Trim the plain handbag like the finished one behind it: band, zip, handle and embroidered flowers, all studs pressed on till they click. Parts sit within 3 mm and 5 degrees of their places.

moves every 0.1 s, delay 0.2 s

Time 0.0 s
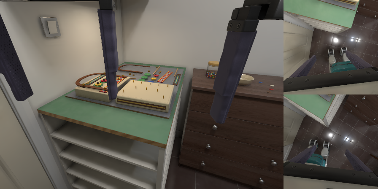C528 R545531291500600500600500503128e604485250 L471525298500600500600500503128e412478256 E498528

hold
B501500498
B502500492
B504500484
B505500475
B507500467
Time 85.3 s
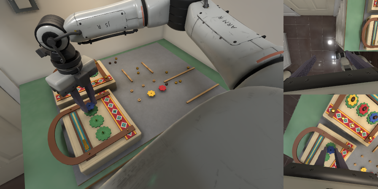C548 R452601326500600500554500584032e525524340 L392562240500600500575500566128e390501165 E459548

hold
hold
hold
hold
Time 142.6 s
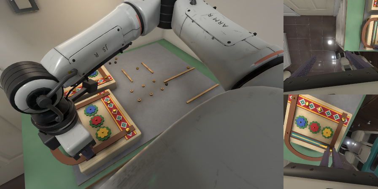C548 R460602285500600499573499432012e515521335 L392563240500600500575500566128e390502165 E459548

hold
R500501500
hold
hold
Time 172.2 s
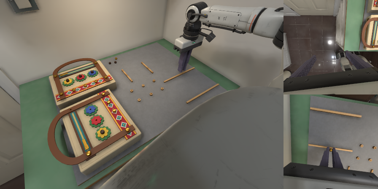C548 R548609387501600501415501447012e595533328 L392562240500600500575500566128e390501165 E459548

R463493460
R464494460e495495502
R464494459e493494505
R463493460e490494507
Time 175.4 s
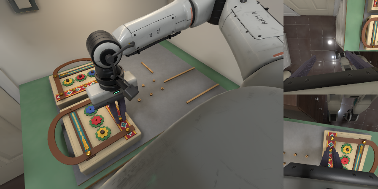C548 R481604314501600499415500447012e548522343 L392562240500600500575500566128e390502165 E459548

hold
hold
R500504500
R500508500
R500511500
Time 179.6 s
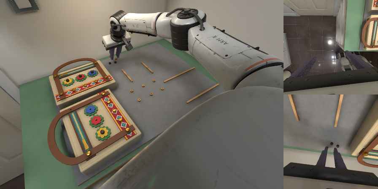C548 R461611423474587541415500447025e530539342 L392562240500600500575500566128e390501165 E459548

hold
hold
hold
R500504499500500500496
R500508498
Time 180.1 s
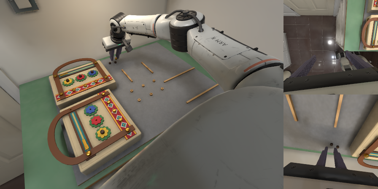C548 R461612423474587542415500447025e530539342 L392562240500600500575500566128e390501165 E459548

R500511498
R500511499
R499508500
R499504500
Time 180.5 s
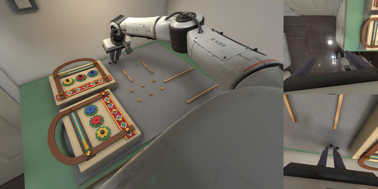C548 R461615422474587542415500447021e530541342 L392562240500600500575500566128e390501165 E459548

hold
R500501500
hold
R500500500500500501478
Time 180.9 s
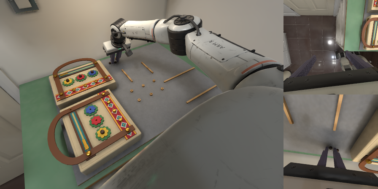C548 R461617422474587542415500447021e529542341 L392562240500600500575500566128e390501165 E459548

R500500499
hold
hold
hold
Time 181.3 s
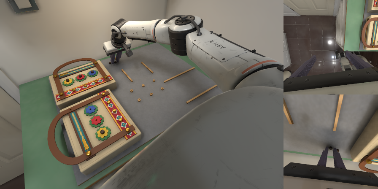C548 R461617422473587542415500447021e530542342 L392562240500600500575500566128e390502165 E459548

hold
hold
hold
hold
hold
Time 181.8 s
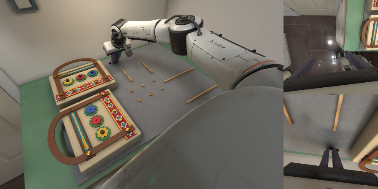C548 R461617422473587542415500447012e530542342 L392562240500600500575500566128e390502165 E459548

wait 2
R500492500
R500483496
R500477481
R500475465
R500475456
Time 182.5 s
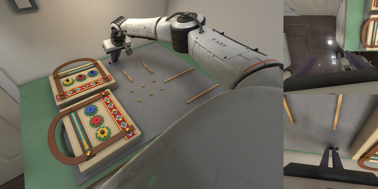C548 R461612421473587542415500447012e535537343 L392562240500600500575500566128e390502165 E459548

R500477453
R499478451499500499500
R499479451
R499485450
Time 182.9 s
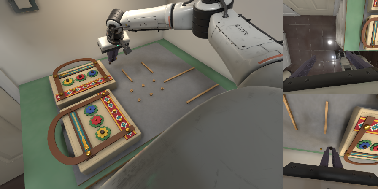C548 R460601402473586543415500447012e547528344 L392562240500600500575500566128e390502165 E459548

R500492449e508487498
R500497448
R499499447
R499501447
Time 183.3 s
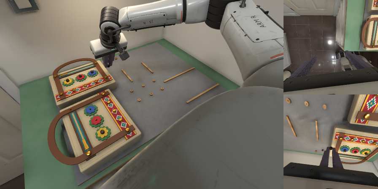C548 R460595380473586542415500447012e551522343 L392562240500600500575500566128e390501165 E459548

R499501447
R499501447
R499501447
R499501448e479493498
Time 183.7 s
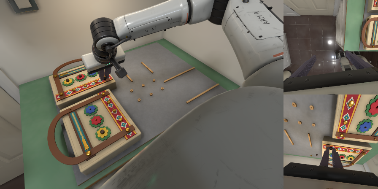C548 R459595356473587542415500447012e548521343 L392562240500600500575500566128e390501165 E459548

R499501448e475492497
R499500448e470494495
R499501449e467496494
R499504456
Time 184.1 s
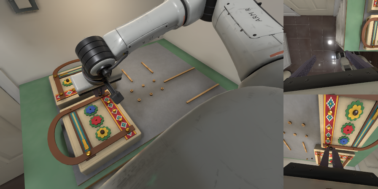C548 R459596333473587542415500447012e538518342 L392562240500600500575500566128e390502165 E459548

R500507466
R500508481
R500507493
R500505499
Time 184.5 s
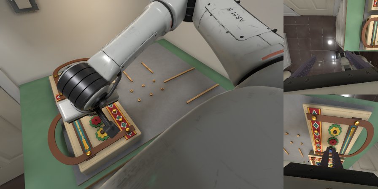C548 R459598316474587542415500447012e526519339 L392563240500600500575500566128e390502165 E459548

hold
R500501501
hold
hold
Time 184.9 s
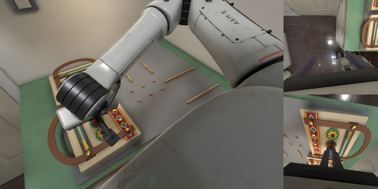C548 R459600315474587542415500447012e526520339 L392563240500600500575500566128e390502165 E459548

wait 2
R500501500
R500502501499500500500
R500503501
R500504500499500500500
R500505500
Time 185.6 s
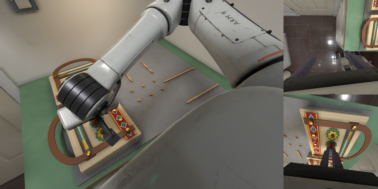C548 R459600316474587541415500447012e527520340 L392563240500600500575500566128e390502165 E459548

R500505500
hold
hold
hold
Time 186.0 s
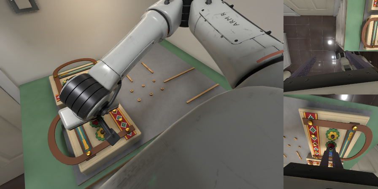C548 R459602316474587541415499447012e526522340 L392562240500600500575500566128e390502165 E459548

hold
R500504500
R500507500
R500511500
R500514500
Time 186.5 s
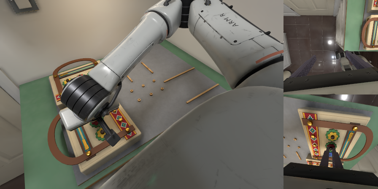C548 R458602316473587541415499447012e526522340 L392562240500600500575500566128e390502165 E459548

R500515500
hold
hold
R500507501
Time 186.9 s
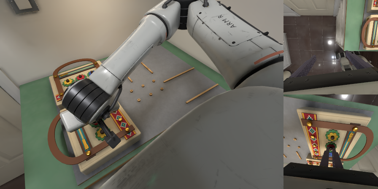C548 R458603316473586542415499447012e525523340 L392563240500600500575500566128e390502166 E459548

R500501501498500498510
R500500501
Re501496500
hold
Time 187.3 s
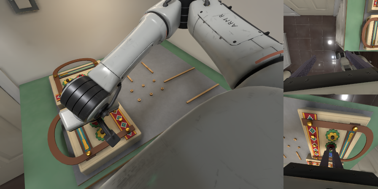C548 R459602315474588541415500447012e526522340 L392562240500600500575500566128e390502165 E459548

hold
hold
R500498499
R500492500
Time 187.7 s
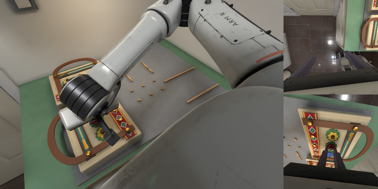C548 R459602316474588541415500447022e526521340 L392562240500600500575500566128e390501165 E459548

R499486504500500500503
R499486521500500501500
R498490539501500501500
R497495549
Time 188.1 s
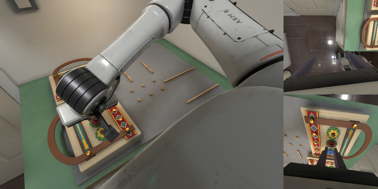C548 R458597320474587541415499447025e530519340 L392562240500600500575500566128e391501165 E459548

R496498551502500501500e525501504
R497499552e523501503
R497499552502500501500e519502502
R497499552502500501500
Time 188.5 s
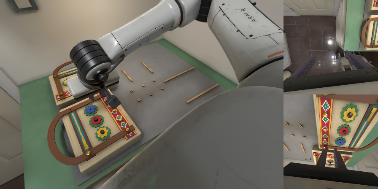C548 R457596341473586543415500447025e542520342 L392562240500600500575500566128e390501165 E459548

R497499551502500501500
R497499551502500501500
R497499551
R496499551502500502500
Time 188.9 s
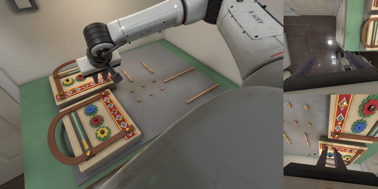C548 R456596364472585544415500447025e547522343 L392562240500600500575500566128e390502165 E459548

R496499551e498504501
R497500551502500501500e495502500
R497500552502500501500
R496501551502500501500
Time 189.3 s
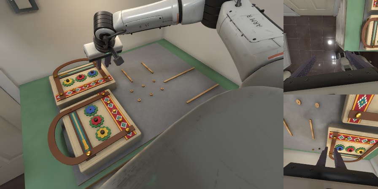C548 R455596387471584546415500447025e547524343 L392563240500600500575500566128e390502165 E459548

R496503550502500501500
R496514547502500501500
R497524542502500501500
R497528534502500501500
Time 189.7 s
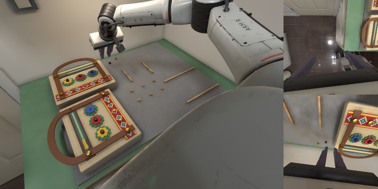C548 R454598409470583548415500447025e540529343 L392562240500600500575500566128e390501165 E459548

R497527526
R498521515
R498514505
R499507501
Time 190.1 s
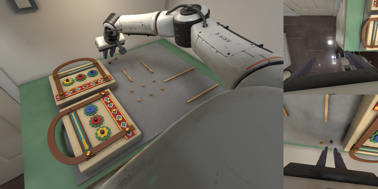C548 R453609421470582549415500447025e531538342 L392562240500600500575500566128e391501165 E459548

R499504500
hold
hold
hold
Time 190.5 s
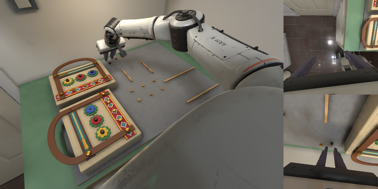C548 R453611421469582549415500447025e530539342 L392562240500600500575500566128e390501165 E459548

R500504499
R500508499
R500511499
R500511500
R499509499
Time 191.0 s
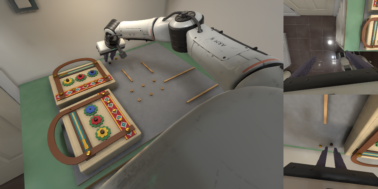C548 R453613421469582549415500447025e530540342 L392562240500600500575500566128e390501165 E459548

R499505499
R500502500
hold
hold
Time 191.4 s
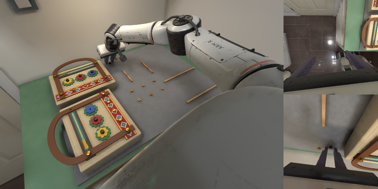C548 R452616421469582549415500447025e529542341 L392562240500600500575500566128e390501165 E459548

R500500500500500500474
hold
hold
hold
hold
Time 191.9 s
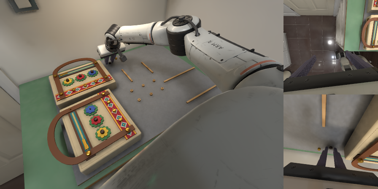C548 R452616421469582549415500447013e529542341 L392562240500600500575500566128e390501165 E459548

hold
R500492500
R500482497
R500472485
R500466472
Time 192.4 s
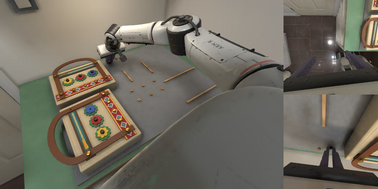C548 R453614421469581549415500447013e530539342 L392562240500600500575500566128e390501165 E459548

R500464464
R499467460e521473501
R499478455e517478500
R499489450e514484499
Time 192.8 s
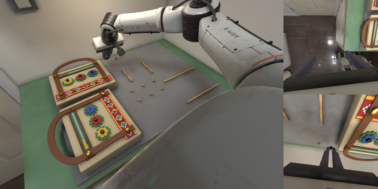C548 R452600408469581550415500447013e541528343 L392562240500600500575500566128e390501165 E459548

R500497447
R500500447
R499501447
R499502447
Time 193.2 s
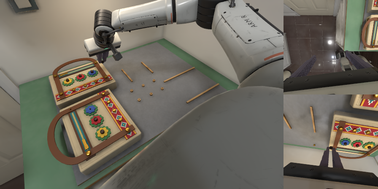C548 R452595386469581550415500447013e545523343 L392562240500600500575500566128e390501165 E459548

R498501447
R498501447e490494499
R499501447e485493498
R499501447e480496497
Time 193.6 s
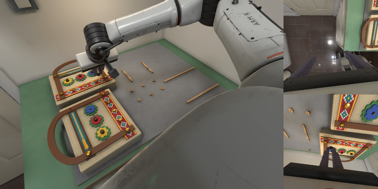C548 R451595363469581549415500447013e543521343 L392562240500600500575500566128e390501165 E459548

R499501447e477497496
R499502449e474497495
R499504456e475499495
R500507466e478502495
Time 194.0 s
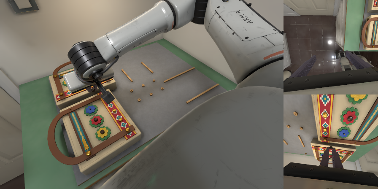C548 R451596340469581549415500447013e533520341 L392562240500600500575500566128e390501165 E459548

R500508481
R499507493
R500505499
hold
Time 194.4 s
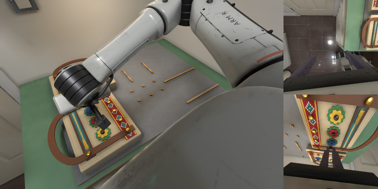C548 R450598328469581549415500447013e526521340 L392563240500600500575500566128e390502165 E459548

R500501501
hold
hold
hold
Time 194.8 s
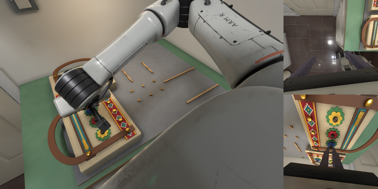C548 R450600328469582549415500447013e526522340 L392563240500600500575500566128e390502165 E459548

hold
R500501500501500500500
R500502500
R500503500
R500504500
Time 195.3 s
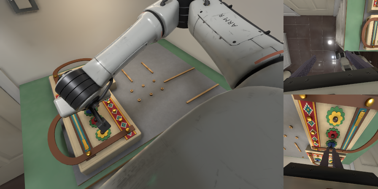C548 R450600328469581550415501447013e526522340 L392563240500600500575500566128e390502165 E459548

R500505500
R500505500
hold
hold
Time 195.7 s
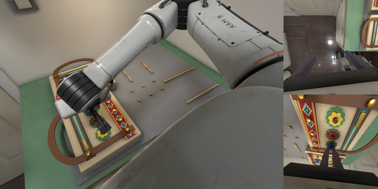C548 R450601328469581550415501447013e526523340 L392563240500600500575500566128e390502165 E459548

hold
hold
R500504500
R500508500
R500511500500500500500
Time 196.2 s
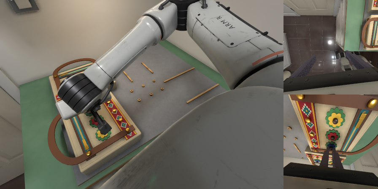C548 R450602328469581550415501447013e525523340 L392563240500600500575500566128e390502165 E459548

R500514500
R500514500
hold
hold
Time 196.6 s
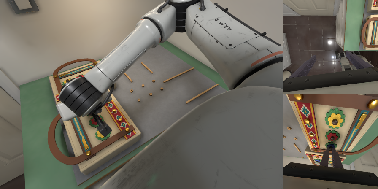C548 R450602328468580552415501447013e524524340 L392563240500600500575500566128e390502166 E459548

R500507500
R500501500498500499510
R500500500499500499509
hold
hold
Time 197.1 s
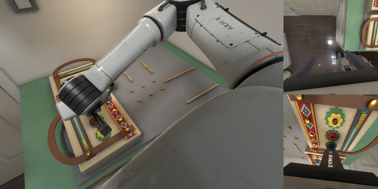C548 R450602328469581550415501447019e525524340 L392563240500600500575500566128e390502165 E459548

R500498500
R500492501
R500486504500500500504e507489501
R502486520e517490503
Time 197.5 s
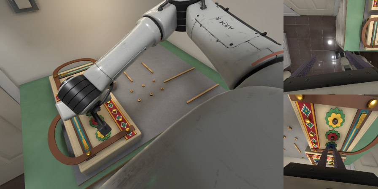C548 R450601328469581550415501447022e526523340 L392562240500600500575500566128e390502165 E459548

R504490538e528494506
R504495548501500501500e532499507
R504497550e529501505
R504498550501500501500
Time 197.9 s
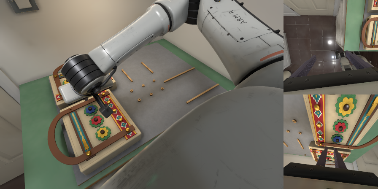C548 R452596342469580551415501447026e536520342 L392562240500600500575500566128e390502165 E459548

R504498550501500501500
R505499550501500501500
R505500550502500501500
R504500550e514504501
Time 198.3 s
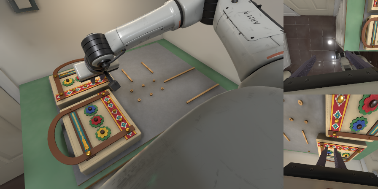C548 R454595364468580552415500447026e546522343 L392562240500600500575500566128e390502165 E459548

R504499550501500501500e509501500
R505499550501500501500e506501500
R504500550502500501500
R504503550502500501500
